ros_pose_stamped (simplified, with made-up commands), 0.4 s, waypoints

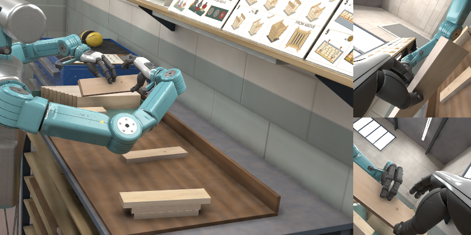R 535 49 239, -19 76 -62, -15 60 79, 71, tips 16 3 124, 21 89 126, 4 90 125. L 474 89 218, 47 -47 -75, -17 78 -60, 12, tips 15 -30 124, 21 -57 125, 4 -58 125. Base. Camera -123 -1660 696, 42 85 -31, 90 -42 10
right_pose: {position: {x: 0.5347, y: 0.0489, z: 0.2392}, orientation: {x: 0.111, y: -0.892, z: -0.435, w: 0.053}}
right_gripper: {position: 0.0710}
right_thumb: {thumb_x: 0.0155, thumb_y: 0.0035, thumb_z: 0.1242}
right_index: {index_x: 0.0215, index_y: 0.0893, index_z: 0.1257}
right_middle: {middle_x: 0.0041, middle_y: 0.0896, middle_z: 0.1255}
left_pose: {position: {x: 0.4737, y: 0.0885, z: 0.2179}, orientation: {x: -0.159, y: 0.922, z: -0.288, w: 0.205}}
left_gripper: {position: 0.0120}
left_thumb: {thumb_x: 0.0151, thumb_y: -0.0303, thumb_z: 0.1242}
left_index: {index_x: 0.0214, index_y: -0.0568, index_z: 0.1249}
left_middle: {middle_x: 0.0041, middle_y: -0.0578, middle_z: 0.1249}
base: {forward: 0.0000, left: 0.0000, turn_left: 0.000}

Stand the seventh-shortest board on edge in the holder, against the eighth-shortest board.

right_pose: {position: {x: 0.4916, y: 0.1114, z: 0.1960}, orientation: {x: 0.072, y: -0.953, z: -0.292, w: 0.035}}
right_gripper: {position: 0.0687}
right_thumb: {thumb_x: 0.0149, thumb_y: 0.0044, thumb_z: 0.1243}
right_index: {index_x: 0.0215, index_y: 0.0887, index_z: 0.1258}
right_middle: {middle_x: 0.0041, middle_y: 0.0886, middle_z: 0.1255}
left_pose: {position: {x: 0.5180, y: 0.2214, z: 0.1627}, orientation: {x: -0.075, y: 0.969, z: -0.136, w: 0.191}}
left_gripper: {position: 0.0000}
left_thumb: {thumb_x: 0.0164, thumb_y: -0.0468, thumb_z: 0.1192}
left_index: {index_x: 0.0204, index_y: -0.0469, index_z: 0.1214}
left_middle: {middle_x: 0.0044, middle_y: -0.0525, middle_z: 0.1226}
base: {forward: 0.0001, left: 0.0000, turn_left: 0.000}
